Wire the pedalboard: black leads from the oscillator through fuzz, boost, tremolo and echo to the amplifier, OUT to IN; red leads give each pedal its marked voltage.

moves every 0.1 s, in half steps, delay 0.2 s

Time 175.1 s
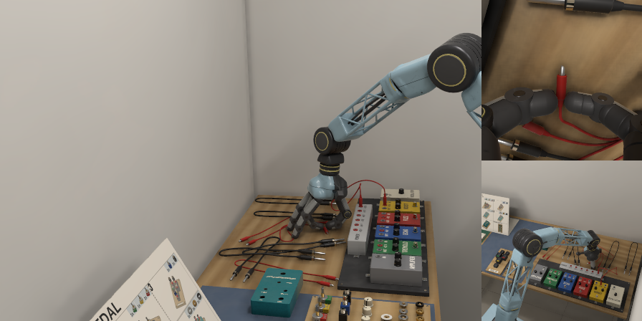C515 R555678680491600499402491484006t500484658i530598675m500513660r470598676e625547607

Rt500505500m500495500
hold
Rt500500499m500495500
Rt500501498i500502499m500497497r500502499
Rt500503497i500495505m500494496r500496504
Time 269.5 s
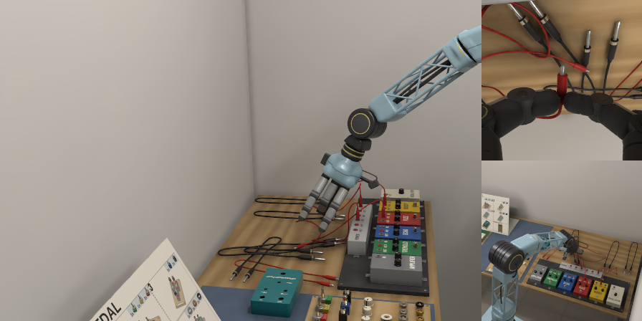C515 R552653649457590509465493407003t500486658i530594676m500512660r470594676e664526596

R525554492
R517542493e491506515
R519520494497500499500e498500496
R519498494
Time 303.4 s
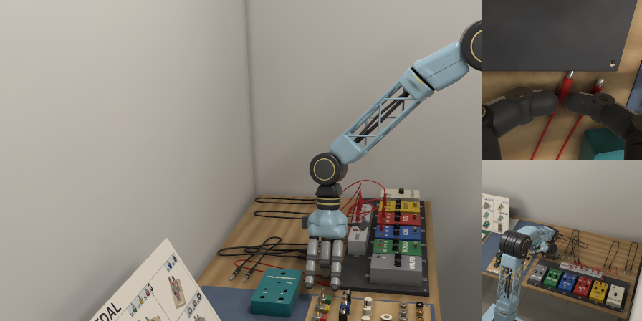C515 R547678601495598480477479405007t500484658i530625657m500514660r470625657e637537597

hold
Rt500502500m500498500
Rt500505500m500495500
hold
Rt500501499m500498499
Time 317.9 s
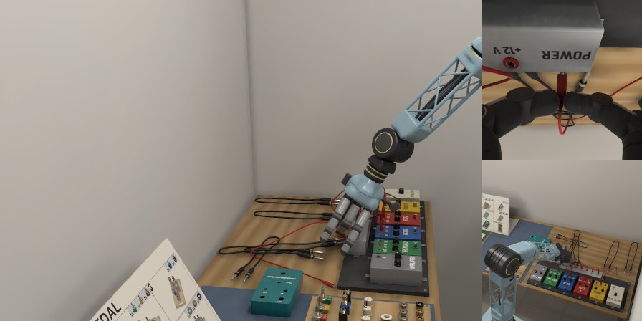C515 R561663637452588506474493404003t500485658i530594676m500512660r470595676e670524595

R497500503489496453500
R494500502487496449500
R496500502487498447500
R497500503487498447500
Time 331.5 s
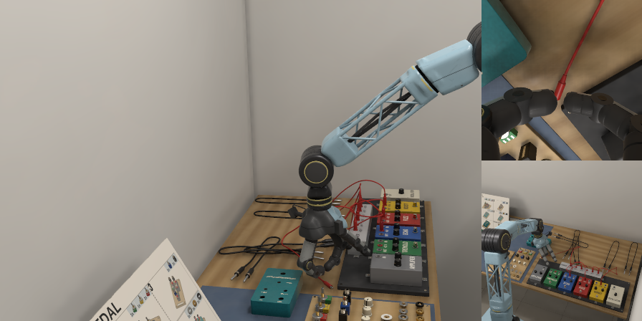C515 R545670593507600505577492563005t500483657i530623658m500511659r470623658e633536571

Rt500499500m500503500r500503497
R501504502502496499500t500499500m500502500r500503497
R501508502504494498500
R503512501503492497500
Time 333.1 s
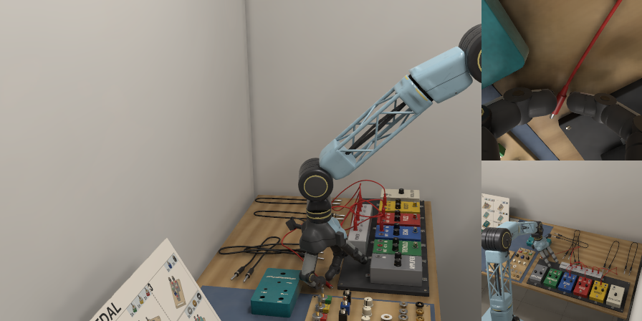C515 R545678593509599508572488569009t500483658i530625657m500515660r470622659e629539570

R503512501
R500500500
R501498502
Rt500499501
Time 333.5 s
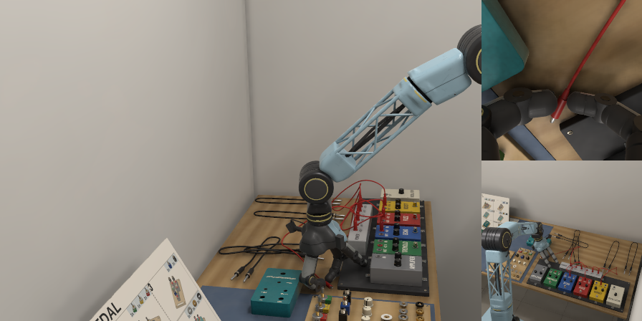C515 R545679593509599508572488569009t500483656i530625657m500515660r470622659e628539570

hold
hold
Rt500500501
R502500499
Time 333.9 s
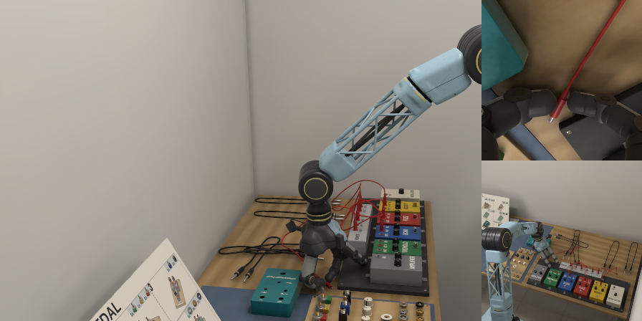C515 R545679594509599508572488569009t500483657i530625657m500515660r470622659e628539571

R503498501
R501496502
R501496502t500502500m500498500r500503498
Rt500505500m500495500
R500498500
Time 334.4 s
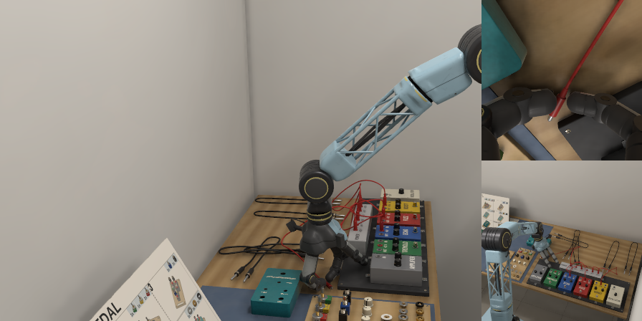C515 R546678594509599508572488569009t500483658i530625657m500515660r470622659e629539571

Rt500500499m500499500
Rt500500498i500498502m500498498r500499501
Rt500502498i500494505m500496497r500493506
Rt500504498i500493506m500494497
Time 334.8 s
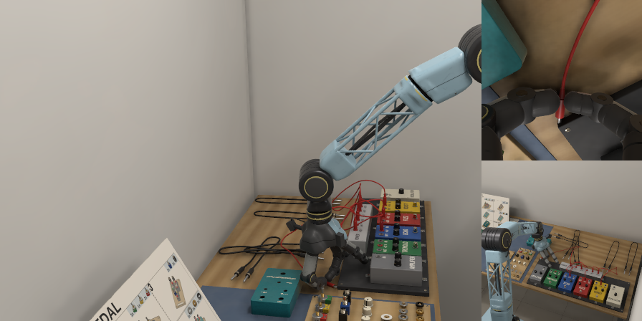C515 R546678594509599508572488569003t500486658i530625657m500512660r470624657e629539571

Ri500493506m500495498r500492506
Ri500492506r500492506
Ri500492506r500492506
R501498502i500492506r500492505
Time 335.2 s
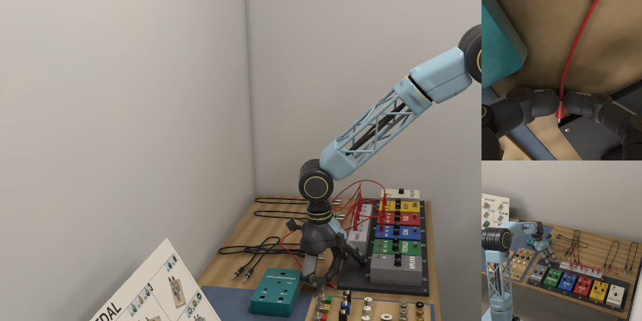C515 R546678594509599508572488569003t500485657i530619662m500512659r470618663e629539571

R501492502i500492505r500492505
R500482500i500493505r500492505
R500470500i500496502r500492505
R500468500i500497502r500492505
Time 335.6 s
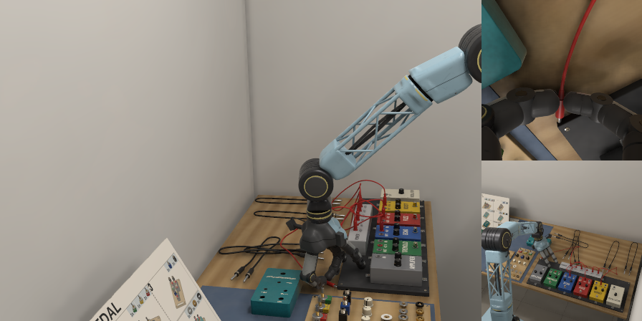C515 R546677594509599508572488569003t500485658i530610669m500512660r470609669e629539571

R500482500i500501499r500493504
hold
hold
R500514500
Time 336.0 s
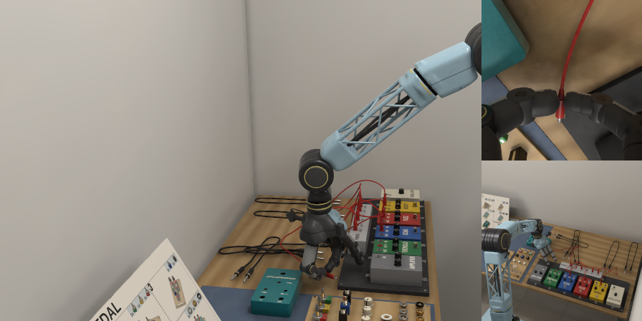C515 R546672594509599508572488569003t500486658i530602674m500512660r470600674e632537570

R500528500
R500530500
R502522499t500503499i500504498m500496498r500499500
R503514501t500501500i500501499m500499500r500498501
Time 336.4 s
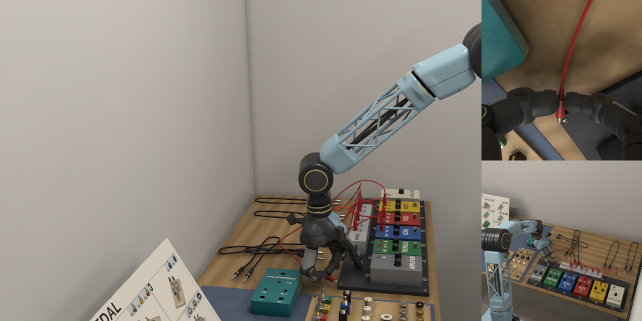C515 R545675594509599508572488569003t500486658i530603673m500512660r470598675e630538570

Rt500499500i500499500m500501500r500497502
R501508502i500499501r500497502
Ri500505497r500496502
Ri500506496
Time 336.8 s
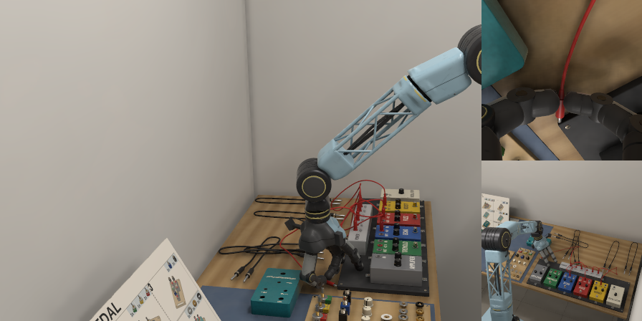C515 R546677594511599510571485569003t500486658i530604673m500512660r470602673e628539570

Ri500501500r500498501
hold
hold
R507506501496500506500i500498502r500497502
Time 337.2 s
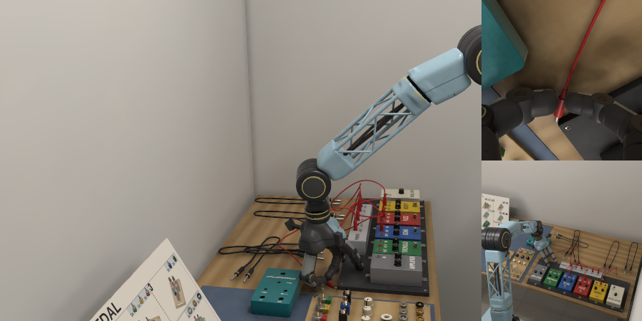C515 R545677594511599510571485568005t500485658i530608670m500513660r470603673e628539570

R510506502495500509500
Rr500495503
R504506500t500501500i500516488m500499500r500519486
R504508498496500506500t500505500i500519485m500495500r500520485
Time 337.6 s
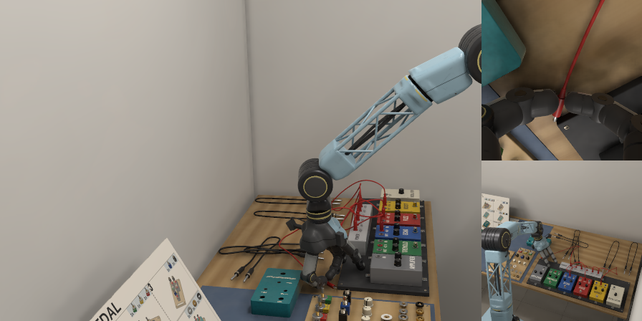C515 R546677594510599509572487569005t500485658i530607671m500513660r470605672e629539570

R503506501t500500501
Rt500501499m500498499r500507494
Rt500503497i500499501m500496496r500498502
Rt500504497i500492506m500495496r500492506
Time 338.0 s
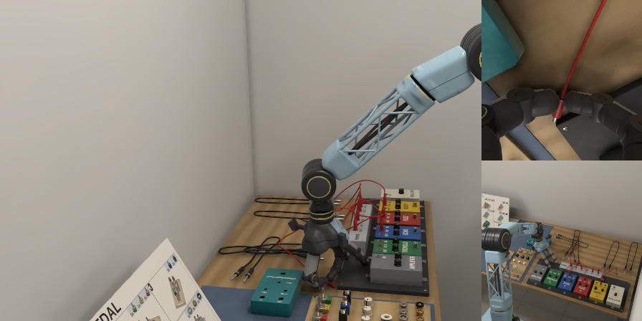C515 R547678594508599508572489569004t500485659i530621660m500512661r470622659e630538571

Ri500493506m500495497
Rt500505497i500492506r500492506
Ri500492506r500492505
Ri500492506r500492505
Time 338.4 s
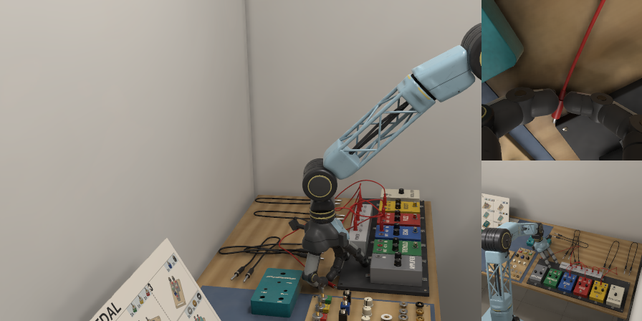C515 R547678594507599507572490569004t500485658i530618663m500512660r470617663e630538571

Ri500492505r500492505
R500494500i500492505r500492505
R502488499i500492505r500492505
R502476499i500492505r500492505
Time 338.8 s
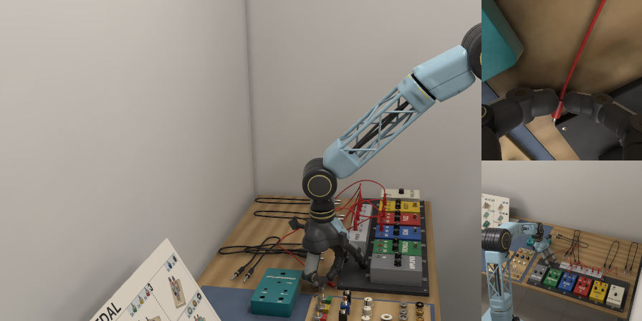C515 R547678594507599508572489569004t500485658i530612667m500512660r470612666e630538571

R502468499i500492504r500493504
R500476500r500493504
R500492500i500495502r500493504
Rt500503498i500496502m500495498r500494503
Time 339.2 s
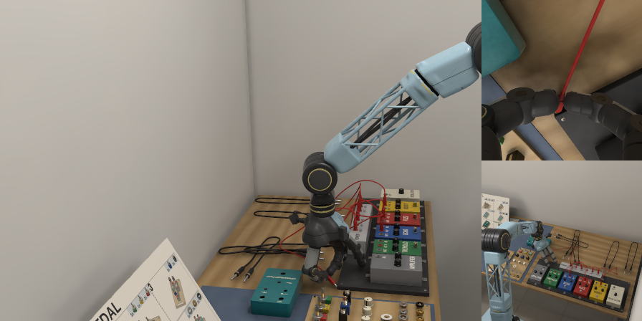C515 R547673594507599507572490569003t500485658i530602673m500512660r470603672e633536571

Rt500502499i500501500m500497499r500501500
R500502500i500506497r500507497
R500514500501500497500i500509495r500510495
R500526500502500495500i500509495r500509495
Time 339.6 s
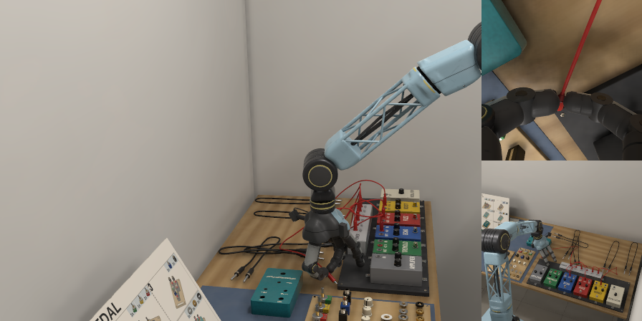C515 R547672594507599507572490569003t500486658i530597675m500512660r470597675e634536571

R500528500
R500522500i500503498m500498499r500503498
R502514499t500501500i500498501m500499500r500498501
Rt500499500i500497502m500501500r500496502
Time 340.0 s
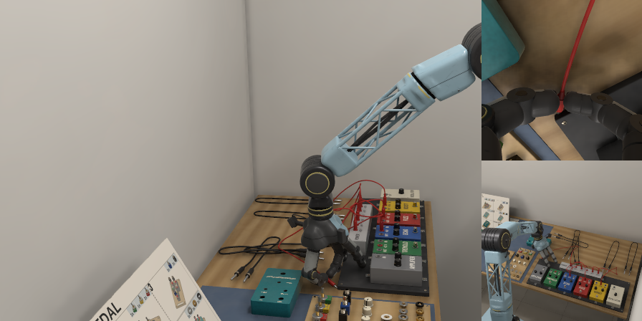C515 R546676594509599508572488569003t500486658i530607670m500512660r470607670e630538570

Ri500495503r500496503
hold
R500502500i500497502m500501500
Ri500496502
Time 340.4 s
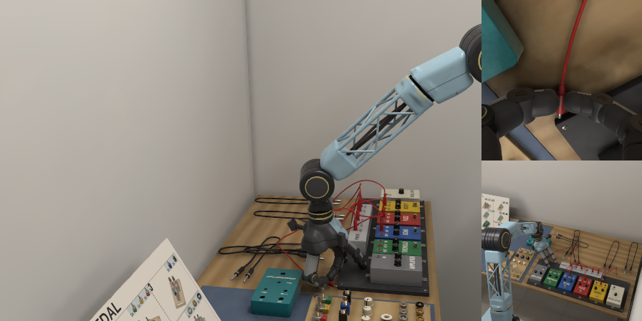C515 R547678594510599509571486569004t500485658i530608670m500512660r470608669e629539570

Ri500495503
hold
Ri500495503
Ri500494503r500496502
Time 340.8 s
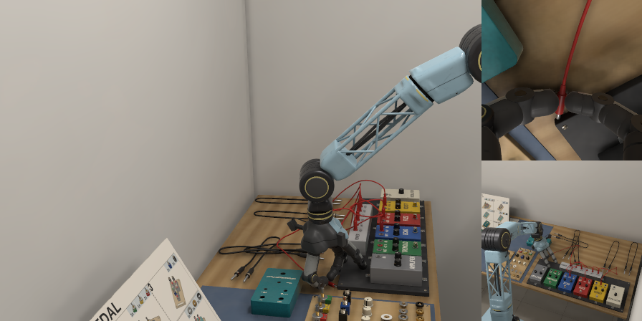C515 R547678594510599509571486569005t500485658i530607670m500513660r470608670e629539570

R499502503497500503500
R497502508496500506500i500493504r500495503
R497504508r500493503
R498504505i500502499m500499500r500500499
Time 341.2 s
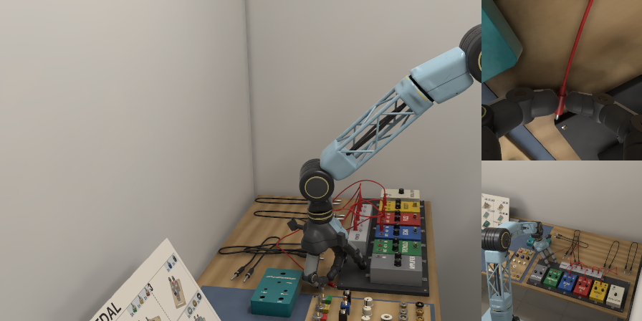C515 R547678594510599509571486569005t500485658i530606670m500513660r470607670e629539570

Rt500504500i500519487m500496500r500517487
Rt500505500i500519486m500495500r500518487
Rt500502500m500498500
Rt500501498i500505496m500496497r500505497
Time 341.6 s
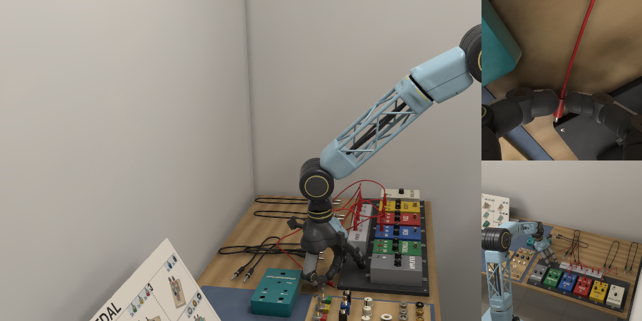C515 R546678595509599509572487568004t500485658i530610668m500512660r470610668e629539570

Rt500502497i500495504m500493495r500494505
Rt500503497i500493506
Rt500505498i500492506r500490508
Ri500492506m500494497r500494505
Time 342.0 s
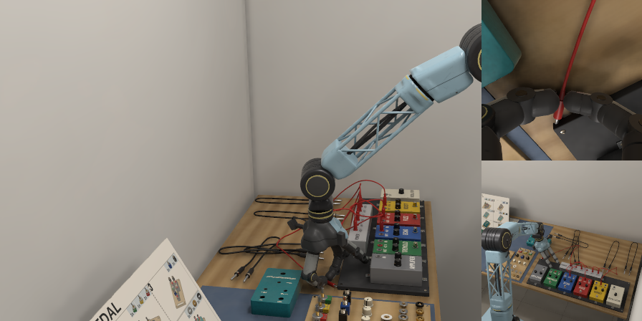C515 R546678595508599508572489569003t500485658i530623659m500512661r470623658e630538571

Ri500492506r500495503
Rt500505497i500492505r500496503
R500498500i500492505r500495503
R500490500i500492505r500493505
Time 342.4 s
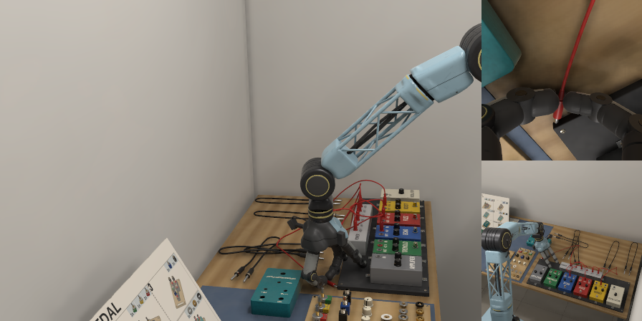C515 R546678595508599508572489569003t500485659i530613666m500511660r470613667e630538571

R502480499i500492505r500495503
R502470499i500492505r500496503
R503472501i500494503r500499500
hold
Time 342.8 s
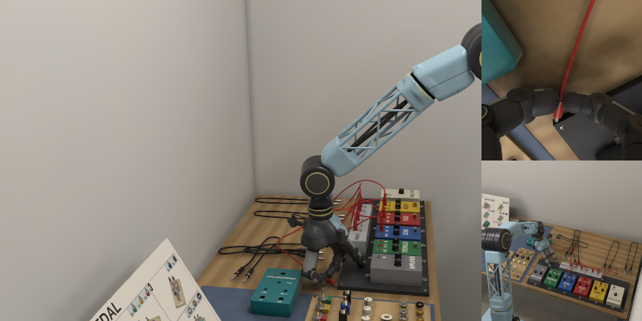C515 R546676595508599508572489569003t500485659i530605672m500511660r470608670e631537571

hold
Ri500497501r500505497
hold
R492500508500490500500i500496501
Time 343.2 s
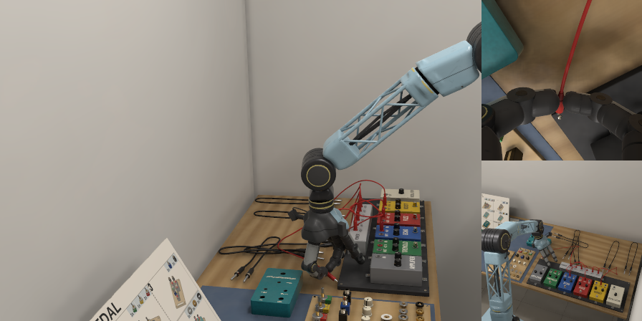C515 R546672595508599508572489569003t500485659i530599675m500511660r470602674e633536571

R483504522500476500500
R482512525498474501500
R488522518498482501500
R494524507500492500500
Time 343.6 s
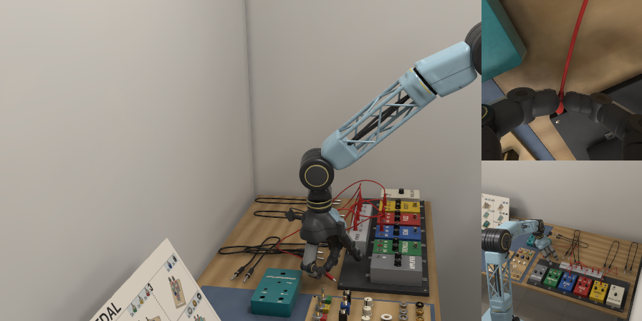C515 R545673597507599508566489575003t500485659i530594676m500511660r470607671e632537572

R498524501m500495498
R500514500t500502499m500497499
Rt500499500m500499500
Rm500501500
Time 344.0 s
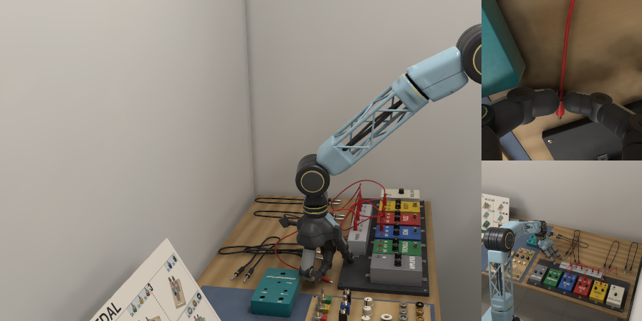C515 R543677599507599508559490580003t500485658i530594676m500511660r470609670e628539574

hold
Rt500498500m500502500
Ri500504498m500502500r500499500
hold
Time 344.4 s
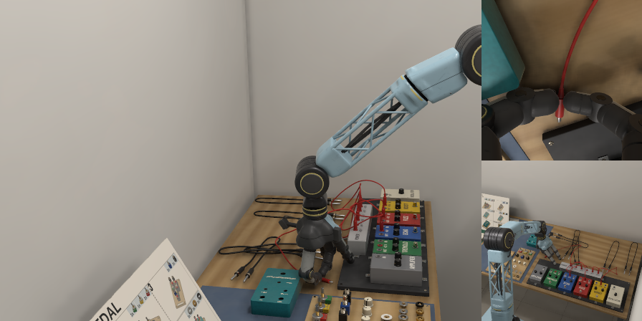C515 R543678599507599509559488580004t500485658i530594676m500512661r470610669e628539573

hold
Rr500502499
R502506499
hold
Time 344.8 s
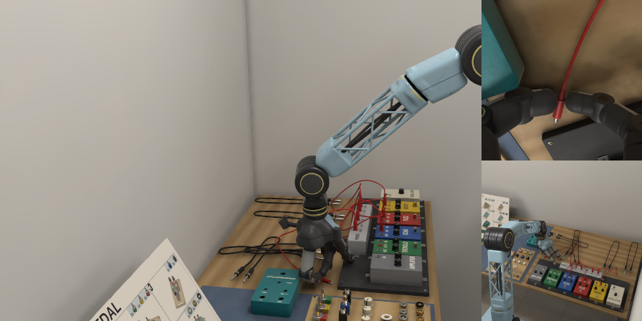C515 R543677599507599509559488580007t500483658i530597674m500514661r470608670e628539573

hold
Rr500499501
hold
hold
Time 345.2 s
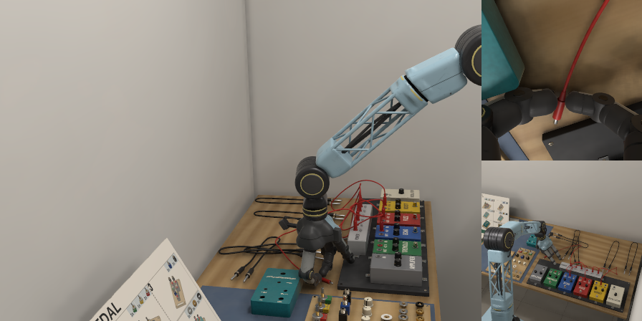C515 R543678599507599509559488580007t500483658i530597674m500514661r470611668e628539573

R506502498501500502500r500497502
R508502494504500500500
R508500494
R504500498500500500500r500497502
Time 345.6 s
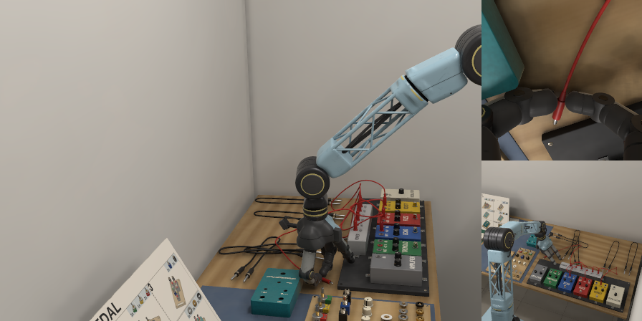C515 R543678599507599510559488580007t500483658i530597674m500514661r470612668e628539573

Rr500496502
Rr500496503
Rt500502500i500527483m500498500r500514489
Rt500505500m500494500r500515488
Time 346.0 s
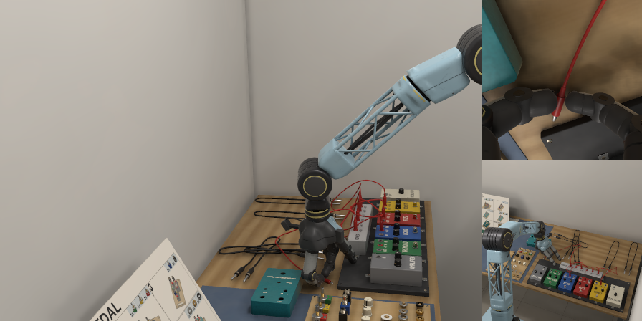C515 R544678599508599511559486580007t500483658i530597674m500514661r470610669e628539572

Ri500522485
Rt500500499m500499499
Rt500501498i500500499m500496497r500502498
Rt500503497i500494505m500494495r500497502
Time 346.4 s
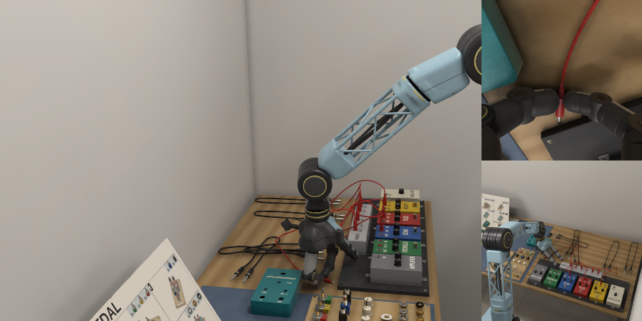C515 R544678599508599511559487580002t500486659i530623659m500511662r470621660e628539572

Ri500493506r500493506
Rt500504498i500492506m500494497r500492506
Ri500492506r500494504
Ri500492506
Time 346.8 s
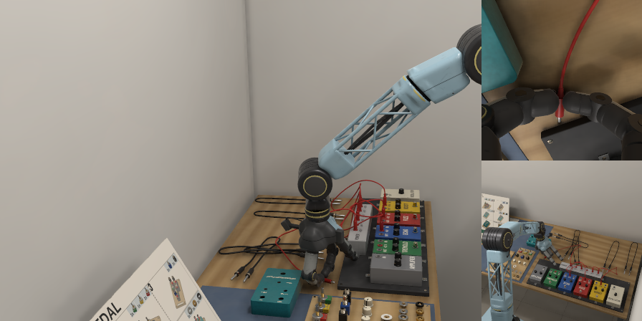C515 R544678599508599511559487580003t500485658i530620661m500511660r470616665e628539572

R500498500i500492505r500494504
R500494500i500492505r500492505
R500486500i500492505
R500474500i500492505
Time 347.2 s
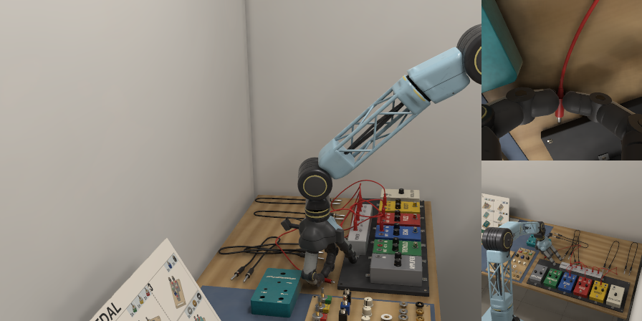C515 R544678599508599511559487580003t500485658i530611668m500511660r470610668e629539572

R500468500i500492504r500496502
R500478500
Rr500497501
R500500500i500496501r500497501
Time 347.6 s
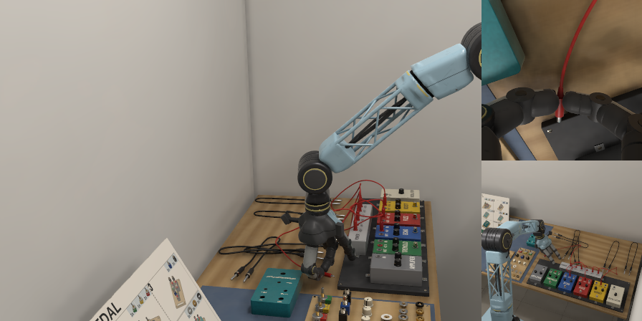C515 R544673599507599511559487580003t500485658i530601674m500511660r470603673e631537572

Rr500496502
R501502502r500495502
R500514500501500497500
R500526500
